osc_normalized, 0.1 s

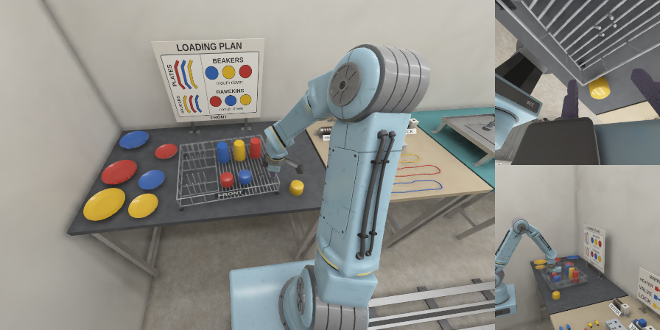R 469 24 114, 0 0 -100, 94 -35 0, 72. Base. Camera 19 176 679, 67 -8 -73, -11 -99 0

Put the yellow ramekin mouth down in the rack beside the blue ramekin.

[-0.041, -0.134, -0.011, 0.000, 0.000, 0.000, -1.00, 0.000, 0.000, 0.000]
